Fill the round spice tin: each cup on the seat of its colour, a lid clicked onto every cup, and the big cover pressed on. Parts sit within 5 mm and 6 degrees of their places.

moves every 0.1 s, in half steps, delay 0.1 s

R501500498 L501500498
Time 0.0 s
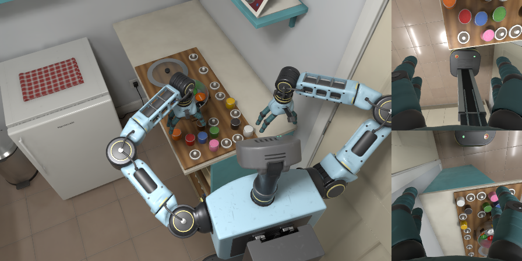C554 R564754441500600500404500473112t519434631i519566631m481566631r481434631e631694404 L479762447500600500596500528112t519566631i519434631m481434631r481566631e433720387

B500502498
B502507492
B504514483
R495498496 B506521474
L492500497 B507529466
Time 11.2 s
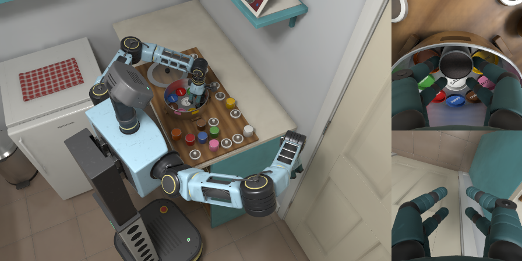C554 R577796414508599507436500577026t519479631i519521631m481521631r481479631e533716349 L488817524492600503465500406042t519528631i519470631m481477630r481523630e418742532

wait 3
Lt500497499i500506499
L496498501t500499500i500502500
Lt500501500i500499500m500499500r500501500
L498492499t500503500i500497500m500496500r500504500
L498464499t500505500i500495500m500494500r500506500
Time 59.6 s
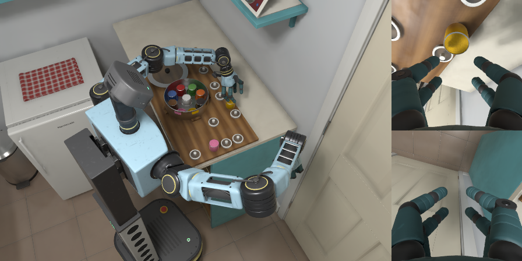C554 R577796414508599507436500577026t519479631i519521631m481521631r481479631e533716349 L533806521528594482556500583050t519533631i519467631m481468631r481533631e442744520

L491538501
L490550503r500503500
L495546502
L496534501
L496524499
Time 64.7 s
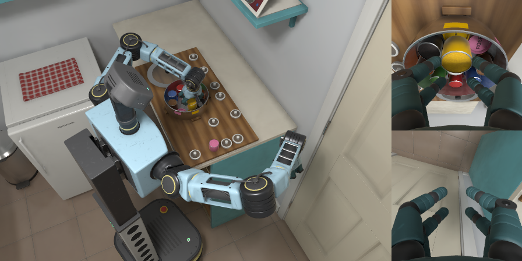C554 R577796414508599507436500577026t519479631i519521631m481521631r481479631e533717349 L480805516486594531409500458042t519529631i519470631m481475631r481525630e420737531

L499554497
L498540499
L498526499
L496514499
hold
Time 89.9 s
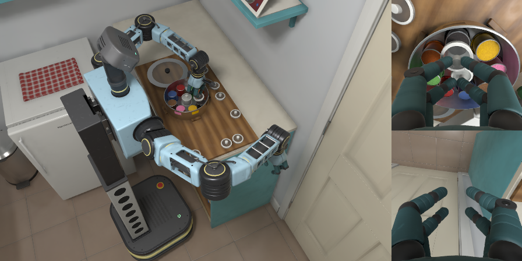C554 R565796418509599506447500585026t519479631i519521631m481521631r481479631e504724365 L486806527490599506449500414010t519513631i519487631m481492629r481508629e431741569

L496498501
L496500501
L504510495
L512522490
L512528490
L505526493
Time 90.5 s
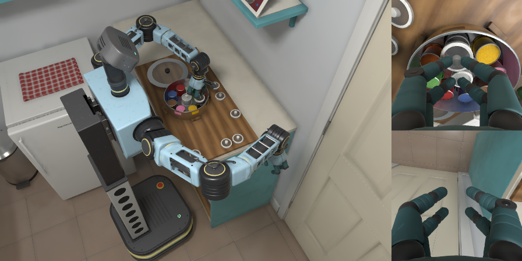C554 R565796419509599506447500585026t519479631i519521631m481521631r481479631e504724365 L488808525490599506449500414010t519513631i519487631m481491630r481509630e432742568

L499522497
L496518501
L496520501
L497524501
L497524501
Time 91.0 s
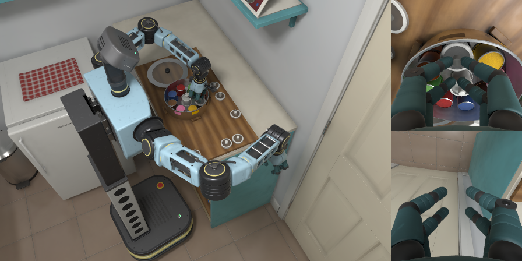C554 R565795419510599506447500585026t519479631i519521631m481521631r481479631e504724365 L488812525490599506449500414010t519513631i519487631m481491630r481509630e433744567

L497528501
L497528503
hold
Lt500497500m500501499r500499499
Lt500496500i500507499m500502499r500498499
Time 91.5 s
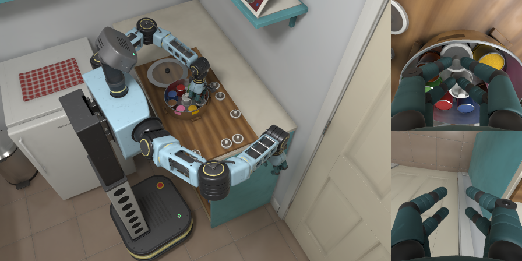C554 R564795418510599506447500585026t519479631i519521631m481521631r481479631e504723366 L488813525493600506449501414010t519512630i519486630m481491630r481509630e433745567

hold
L497524503t500497500i500506499
L497512503t500499500i500502500m500499500r500501500
L497498503t500501500i500499500m500498500r500502500
L497496501t500504500i500497500m500496500r500504500
L499492502t500506500i500494500m500494500r500506500
L501470504501496503500t500508501i500492501m500491502r500509502
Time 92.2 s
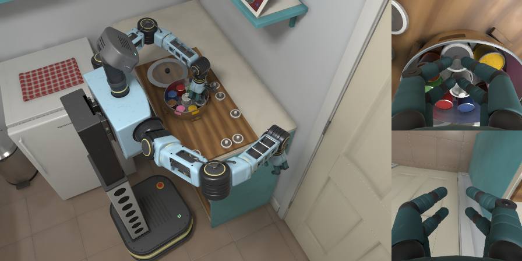C554 R565796419509599506447500585026t519479631i519521631m481521631r481479631e504723366 L489813525491599506449500414012t519514630i519486630m481491629r481509629e433745567

L509448510500490500500t500505501i500495501m500491502r500509502
L532444522500474500500
L555458537500456500500m500496501r500504501
L570478542500442500500
L571494545500434500500
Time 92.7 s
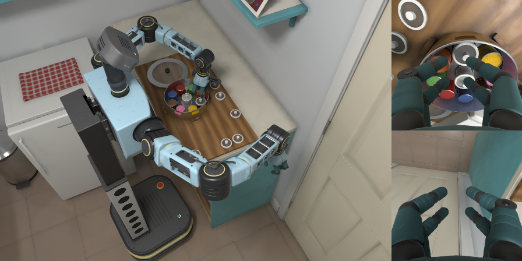C554 R565795418510599506447500585026t519479631i519521631m481521631r481479631e504724365 L494804528490599504462500408025t519521631i519479631m481481631r481519631e435741566

L572510543501436498500m500499500r500501500
L568522541501442498500
L552536532501458498500
L534544523501474498500
L515536512
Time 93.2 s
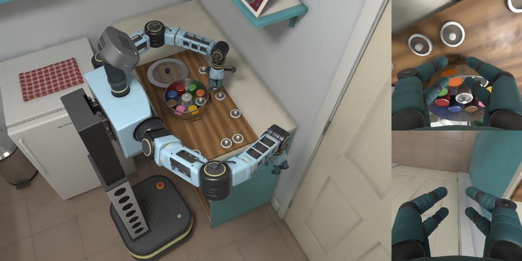C554 R565796419510599506447500585026t519479631i519521631m481521631r481479631e503724365 L510806537488599499506499400025t519521631i519479631m481479631r481521631e442744559

hold
hold
hold
hold
L500522500501500498500
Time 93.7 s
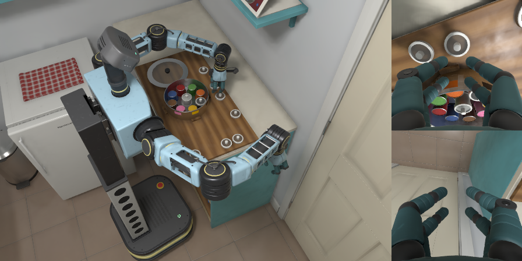C554 R565796419509599506447500585026t519479631i519521631m481521631r481479631e503724365 L512811539489599498511500401025t519521631i519479631m481479631r481521631e444746557

L504542501503500499500
L502554501
L500550500
L498536499
L498524499
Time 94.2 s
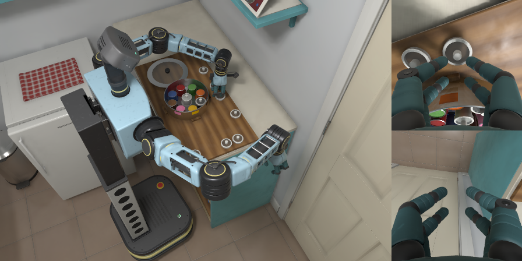C554 R565796419509599506447500585026t519479631i519521631m481521631r481479631e504724365 L513819539489599500511501401025t519521631i519479631m481479631r481521631e445750556

L496512501
hold
hold
hold
Lt500501501
Lt500496500i500504500m500505500r500495500
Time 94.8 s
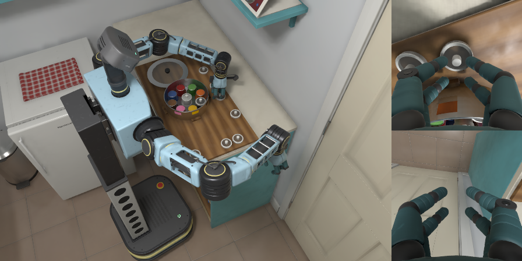C554 R565796418509599506447500585026t519479631i519521631m481521631r481479631e504724365 L513822539489599500511501401025t519521631i519479631m481479631r481521631e445751555

hold
Lt500495500i500504500m500505500r500495500
Lt500496500i500504500m500505500r500495500
Lt500496500i500504500m500504500r500496500
Lt500499500i500501500m500501500r500499500
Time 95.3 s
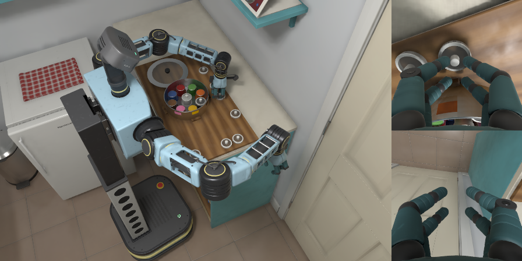C554 R565796418509599506447500585026t519479631i519521631m481521631r481479631e504724365 L513822539489599500511501401017t519516631i519483631m481486631r481514631e445751555

Lt500498499i500505498m500505498r500495498
Lt500498499i500505498
L497486501t500497499i500506498m500506498r500494498
L497460501498500499500
L492426499
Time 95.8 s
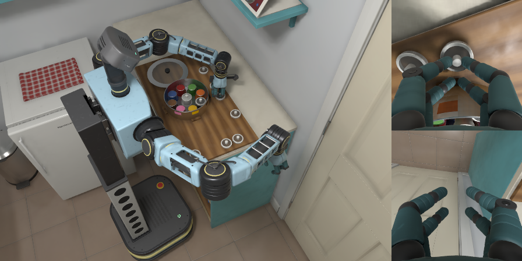C554 R565796419509599506447500585026t519479631i519521631m481521631r481479631e504724365 L513821539489599500511501401011t519513630i519487630m481491629r481509629e445751555

L477400498498498499500t500497499e485446524
L451398495500494500500e465442538
L415418493499488502500e440454555
L391450490499482502500
L378484490499480502500
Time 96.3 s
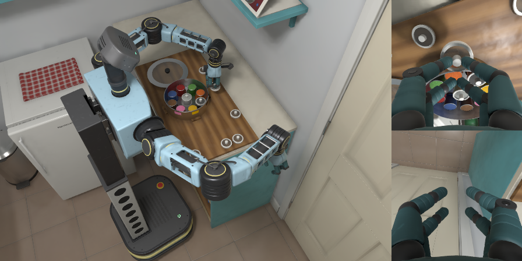C554 R565796418509599506447500585026t519479631i519521631m481521631r481479631e504723365 L503802538490599499515500401010t519513630i519487630m481492629r481508629e438741563

L393508489499482502500
L420526492499488504500
L453528496
L477520498
Lt500498499i500503499m500499500r500501500
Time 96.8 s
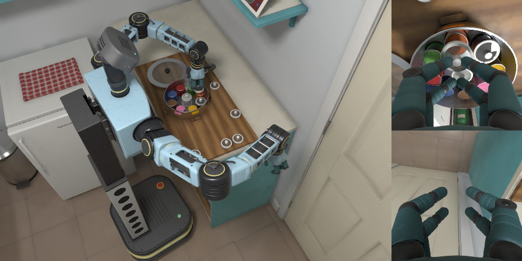C554 R565796419509599506447500585026t519479631i519521631m481521631r481479631e503724365 L485805536490599498525500403010t519513630i519487630m481492629r481508629e424741572

hold
Lt500498500
L496498499
L502506501
L511518504
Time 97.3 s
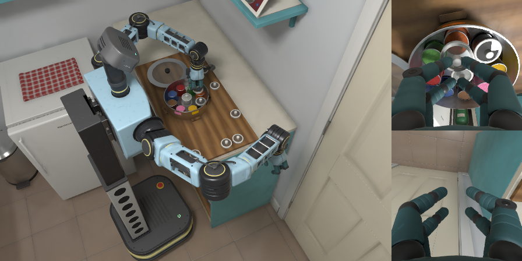C554 R565796419509599506447500585026t519479631i519521631m481521631r481479631e503724365 L485805536489599497525500403011t519513631i519487630m481492629r481508629e424741573

L514526507
L511528506
L503524503
L497520501
L496518501
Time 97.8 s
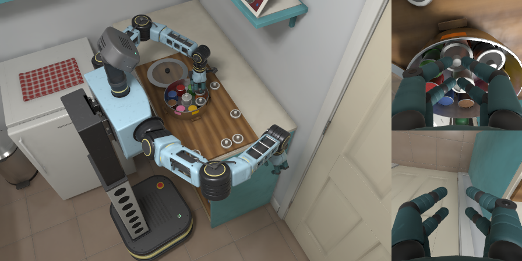C554 R565796419509599506447500585026t519479631i519521631m481521631r481479631e503724365 L488811537489599497525500403011t519513631i519487630m481492629r481508629e426744572

L496522499
L498524499
L497526501
L497526503
L497526503
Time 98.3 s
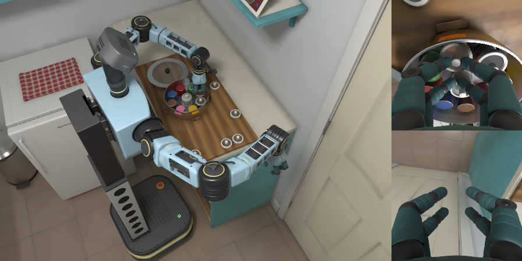C554 R564795418510599506447500585026t519479631i519521631m481521631r481479631e504724366 L488813536491600498525500403011t519512630i519486630m481492629r481508629e426745571

hold
Li500506500m500502500r500498500
Lt500498500
hold
L497516503t500499500i500503500
L497502503t500499500i500499500m500499500r500501500
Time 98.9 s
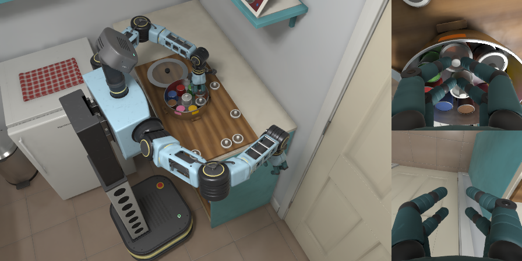C554 R564795418510599506447500585026t519479631i519521631m481521631r481479631e504724366 L488813536492600498525500403011t519512629i519486629m481493629r481507629e425745572

L497496503t500502500i500497500m500497500r500503500
L497496503t500504500i500495500m500495500r500505500
L501480504499498502500t500505500i500495500m500495500r500505500
L505450510500496500500m500496500r500504500
L524434528500484500500t500503501i500499501m500493501r500507501
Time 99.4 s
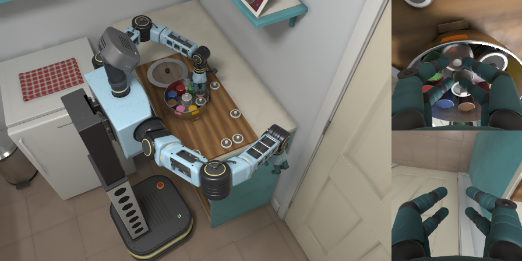C554 R565796419509599506447500585026t519479631i519521631m481521631r481479631e504724366 L488811537489599497525500403019t518516629i519481629m481488629r481512629e426745572

L551440552500468500500t500503501i500499501m500493501r500507501
L576468572500454500500t500503501i500499501m500494501r500506501
L585500582500448500500t500502501i500499501m500496501r500504501
L572530571500456500500
L548552549501470498500
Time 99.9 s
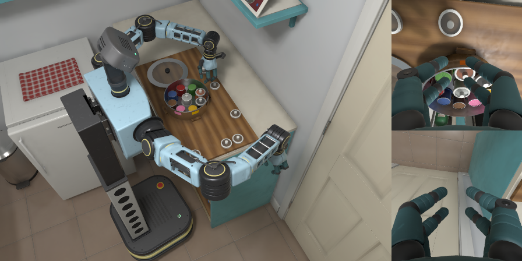C554 R565796419510599506447500585026t519479631i519521631m481521631r481479631e503724365 L502803550490599494551500414025t518520631i519480631m481480631r481520631e431742568

L522552527m500499500r500501500
L507534511
hold
L497504501
hold
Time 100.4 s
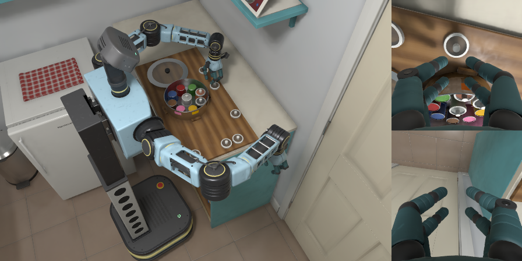C554 R565796419509599506447500585026t519479631i519521631m481521631r481479631e503724365 L507811555491599493559500419025t518521631i519479631m481479631r481521631e436746565

hold
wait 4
L497520503
L497540503502500501500
L497552503
L497548501
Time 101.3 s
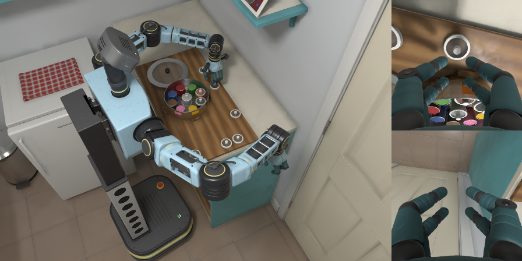C554 R565796419509599506447500585026t519479631i519521631m481521631r481479631e503724365 L507814555491599494559500419025t518521631i519479631m481479631r481521631e436747565

L496538501500500500500
L496524501
L496512499
hold
Lt500501500
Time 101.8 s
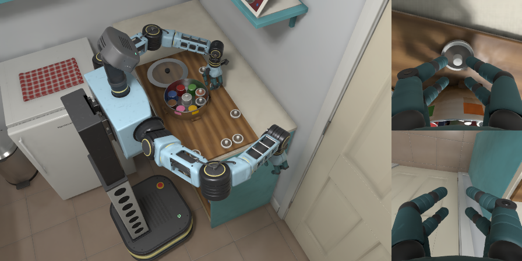C554 R565796419509599506447500585026t519479631i519521631m481521631r481479631e503724365 L507822555491599494559501419025t518520631i519479631m481479631r481521631e437751564

L497502501
hold
Lt500496500i500505500m500504500r500496500
hold
Lm500504500r500496500
Lt500496500i500505500m500504500r500496500
Lt500496500i500505500m500504500r500496500
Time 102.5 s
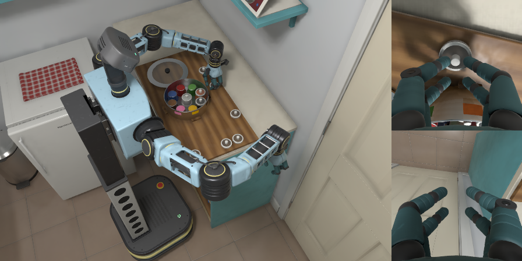C554 R565796418509599506447500585026t519479631i519521631m481521631r481479631e503724365 L507822555491599494559501419017t518517631i519484631m481483631r481517631e437751563

Lt500496500m500504500r500496500
Li500505499m500504499r500496499
Lt500497499i500506498m500505498r500495498
L496496501t500496498i500507497m500506498r500494498
L494472500
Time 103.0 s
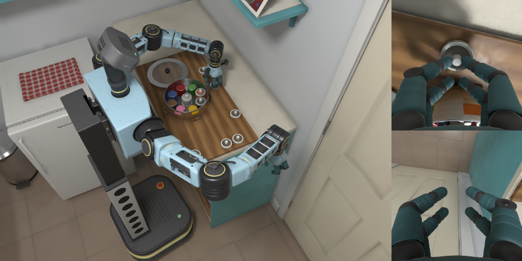C554 R565796418509599506447500585026t519479631i519521631m481521631r481479631e503724365 L507822555491599494559501419011t518513631i519487631m481489630r481511630e437751563

L490440498498498499500t500496499e492464510
L474406491498496499500t500497499i500505498m500500501r500500501e475448523
L454390481498492499500i500504499m500499501r500501501e456448535
L422408470500484500500i500505498e436460543
L398438459500476500500i500506498m500501499r500499499e420472546
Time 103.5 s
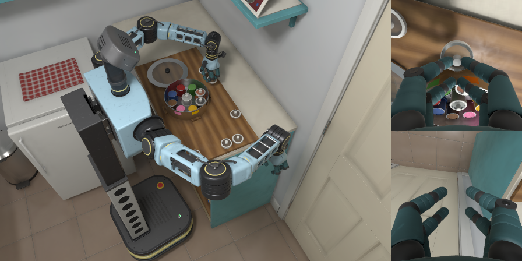C554 R565796418509599506447500585026t519479631i519521631m481521631r481479631e504723365 L502806553492599493562500421010t518513630i519487631m481492630r481508630e432743568

L383474454499472502500t500496499
L383500454497472503500
L405520462497478503500
L433530474
L462526486499494502500
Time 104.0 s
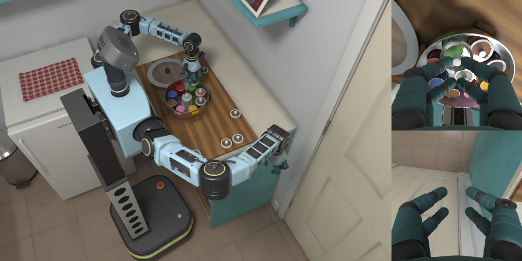C554 R565795419509599506447500585026t519479631i519521631m481521631r481479631e504723365 L479803544494599492575499434010t518513631i519487631m481492629r481508629e413740577

L483514494
Lt500498500i500505499m500499501r500501501
L496500499499500502500
Lt500497499
L497500501
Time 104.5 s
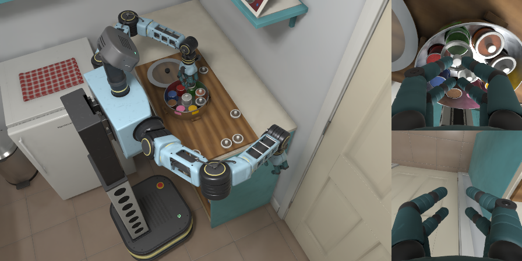C554 R565796419509599506447500585026t519479631i519521631m481521631r481479631e504723366 L476805542493599492576500435010t518514631i519487631m481491630r481508630e410742577

L504510506
L510522512
L509528510
L504528506
L499522502
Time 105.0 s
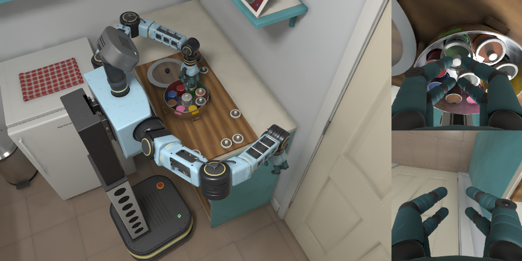C554 R565796419509599506447500585026t519479631i519521631m481521631r481479631e504723366 L478810544492599491576500435010t518513631i519487631m481491630r481509630e412743577

L497520501
L496520501
L497522501
L497524501
L497528501
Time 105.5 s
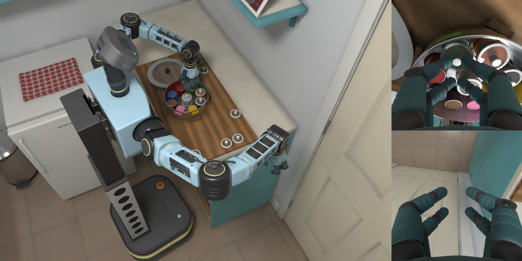C554 R565795418510599506447500585026t519479631i519521631m481521631r481479631e504723366 L478813544493599492576500435010t518513631i519487631m481491630r481509630e412745577

L497528501
hold
Lm500501499r500499499
Li500507499
hold
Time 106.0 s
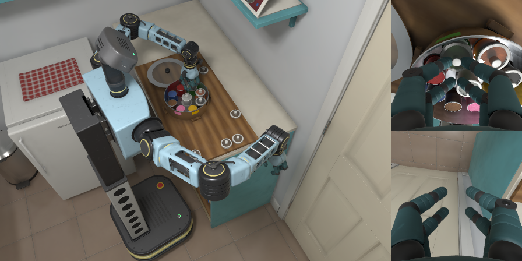C554 R564795418510599506447500585026t519479631i519521631m481521631r481479631e504723366 L478813544494600494576500435010t518513630i519487630m481492629r481508629e412745577

L497524503i500505499
L497512503t500499500i500502500
L497498503t500501500i500499500m500498500r500502500
L497496503t500504500i500497500m500496500r500504500
L497492503t500506500i500494500m500494500r500506500
L498466506497498501500t500508501i500492501m500490502r500510502
L504438518500494500500t500505501i500495501m500491502r500509502
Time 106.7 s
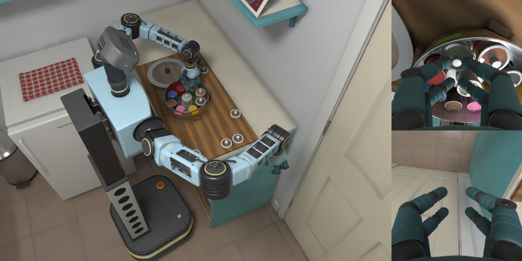C554 R565796419509599506447500585026t519479631i519521631m481521631r481479631e504723366 L479813545493599492576500435016t518516630i519484630m481489629r481511629e412745577

L521434554500482500500e503472499
L539452593500470500500m500496501r500504501e510478497
L548476619500458500500
L552494627500452500500
L552512627500452500500
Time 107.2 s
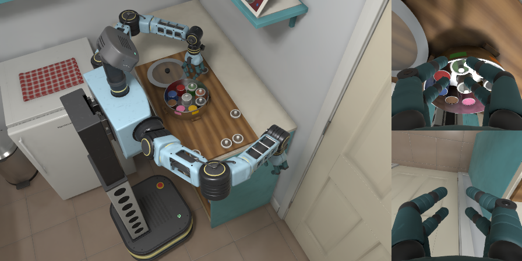C554 R565796418509599506447500585026t519479631i519521631m481521631r481479631e504723366 L485802558494599490586500448026t518521631i519479631m481480631r481520631e413740577

L548528619500456500500
L537544592503468499500
L523554559503482499500
L509542529
L502522511503498499500
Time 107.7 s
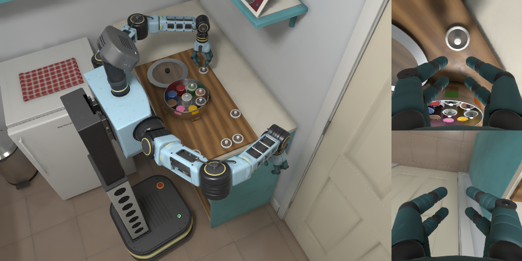C554 R565796419510599506447500585026t519479631i519521631m481521631r481479631e504723365 L494808581496599488597501475026t518521631i519479631m481480631r481520631e421744574

hold
hold
L496500499
hold
hold
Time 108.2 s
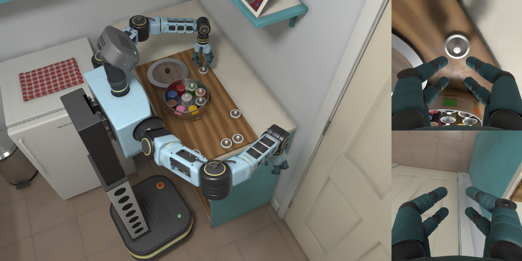C554 R565796419509599506447500585026t519479631i519521631m481521631r481479631e504723365 L495811583497599489597501476026t518521631i519479631m481480631r481520631e422745573

L496520499501500498500
L497540497
L497552497
L498550499
L498538499
L498526499
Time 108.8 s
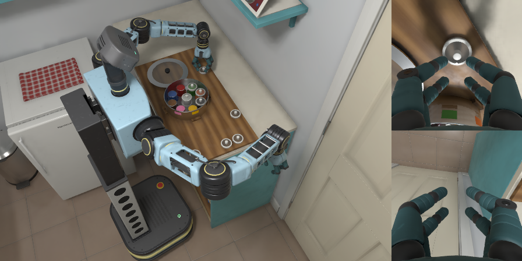C554 R565796419509599506447500585026t519479631i519521631m481521631r481479631e504723365 L495819583497599489597500476026t518521631i519479631m481480631r481520631e423749573

hold
hold
hold
hold
Lt500496500i500504500m500505500r500495500
hold
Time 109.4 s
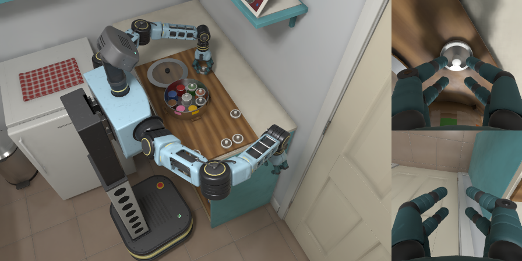C554 R565796419509599506447500585026t519479631i519521631m481521631r481479631e504723365 L495822583497599489597500476026t518521631i519479631m481480631r481520631e423750572

Lt500496500i500504500m500505500r500495500
Lt500496500i500505500m500505500r500495500
Lt500496500m500504500r500496500
Lt500496500i500505500
Lt500499500i500503499m500503499r500497499
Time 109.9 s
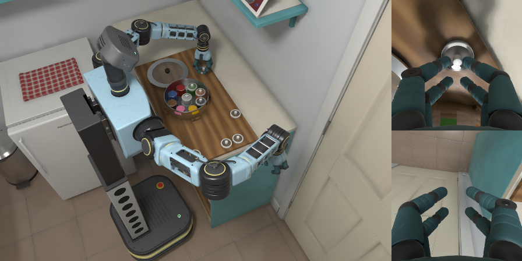C554 R565796419509599506447500585026t519479631i519521631m481521631r481479631e504723365 L495822583497599489597500476014t518515631i519484631m481487631r481513631e423750572

Lt500497499i500506498m500506498r500494498
L494484498i500505498
L493454495t500496499i500506498m500506498r500494498
L485420482501496498500
L471398458500492500500t500497499i500503499m500501500r500499500
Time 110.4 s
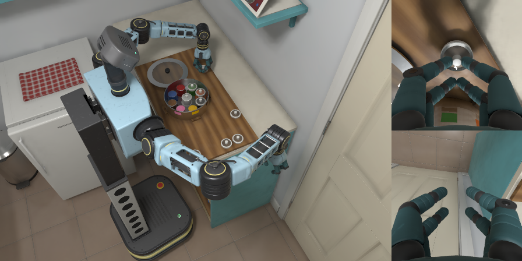C554 R565796419509599506447500585026t519479631i519521631m481521631r481479631e504723365 L495818582498599489597500476010t518513631i519487630m481493629r481507629e422749573

L450402431500486500500i500504499
L434424406500480500500m500501500r500499500e431460522
L423454389499474502500t500496499i500506498m500503499r500497499
L419478382499470502500
L417496381497470501500
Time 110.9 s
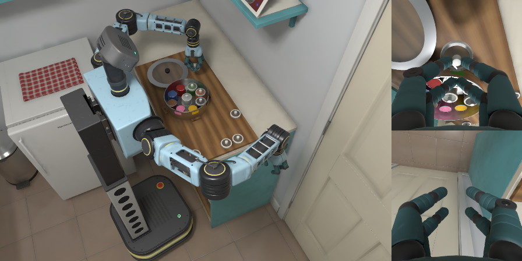C554 R565796419509599506447500585026t519479631i519521631m481521631r481479631e504723365 L483801564500600491599499490010t518513631i519487631m481493630r481507630e408740578

L419506382497472501500
L428518398497478501500
L446526421497484503500
L464526451t500497499i500505499m500501500r500499500
L482518474497496501500
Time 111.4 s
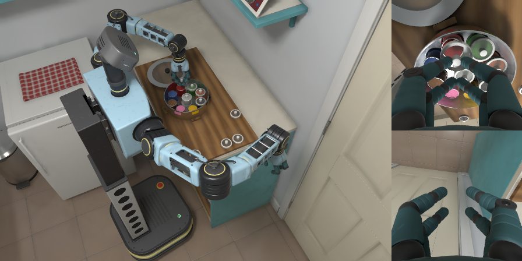C554 R565796419509599506447500585026t519479631i519521631m481521631r481479631e504723366 L468804542501600490600499507010t518512631i519487631m481493630r481507630e398741579

hold
Lt500498499i500504498
Li500503499m500499500r500501500
Lt500499500
L498506506
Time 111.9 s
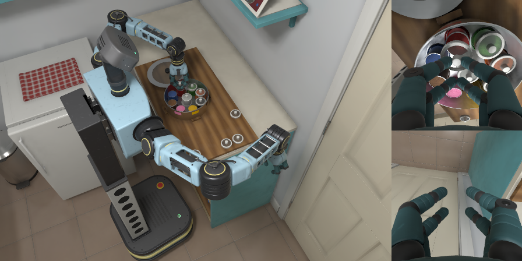C554 R565796419509599506447500585026t519479631i519521631m481521631r481479631e504723366 L467805540501599490600500508011t518513631i519486631m481492630r481508630e398742580

L499518515499500502500t500497499i500505498m500502499r500498499
L498528516
L498530512
L498524506
L497520501
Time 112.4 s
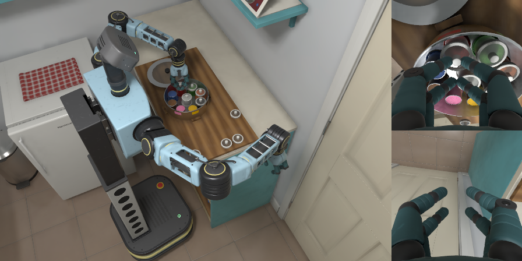C554 R565796419509599506447500585026t519479631i519521631m481521631r481479631e504723366 L467810543500599489600501508010t518513631i519487631m481493630r481507630e398743580

L498518499
L498522499
L498522499
L496528501
L496528501
